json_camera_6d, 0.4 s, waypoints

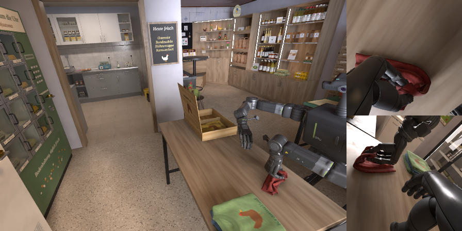R 477 194 1050, 2 99 12, -11 12 -99, 62, tips 15 8 124, 21 85 125, 4 85 125, -12 86 121, -28 88 109. L 591 317 908, 75 58 33, 66 -70 -26, 3, tips 14 -33 125, 21 -51 126, 4 -50 126, -13 -47 121, -28 -49 110. Base. Camera 1543, -6 -91 -42
{"right": {"position": [0.477, 0.194, 1.050], "rotation": [0.994, -0.008, -0.108, -0.107, 0.119, -0.987], "gripper": 0.062, "thumb": [0.015, 0.008, 0.124], "index": [0.021, 0.085, 0.125], "middle": [0.004, 0.085, 0.125], "ring": [-0.012, 0.086, 0.121], "little": [-0.028, 0.088, 0.109]}, "left": {"position": [0.591, 0.317, 0.908], "rotation": [-0.082, -0.411, 0.908, 0.660, -0.705, -0.260], "gripper": 0.003, "thumb": [0.014, -0.033, 0.125], "index": [0.021, -0.051, 0.126], "middle": [0.004, -0.050, 0.126], "ring": [-0.013, -0.047, 0.121], "little": [-0.028, -0.049, 0.110]}, "base": [0.000, 0.000, 0.000]}

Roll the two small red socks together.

{"right": {"position": [0.477, 0.194, 1.049], "rotation": [0.994, -0.008, -0.108, -0.106, 0.119, -0.987], "gripper": 0.062, "thumb": [0.015, 0.007, 0.124], "index": [0.021, 0.084, 0.126], "middle": [0.004, 0.085, 0.125], "ring": [-0.012, 0.086, 0.122], "little": [-0.028, 0.088, 0.109]}, "left": {"position": [0.584, 0.322, 0.909], "rotation": [-0.082, -0.414, 0.907, 0.614, -0.738, -0.281], "gripper": 0.000, "thumb": [0.017, -0.054, 0.119], "index": [0.020, -0.041, 0.122], "middle": [0.004, -0.044, 0.123], "ring": [-0.013, -0.048, 0.121], "little": [-0.028, -0.049, 0.110]}, "base": [0.000, 0.000, 0.000]}
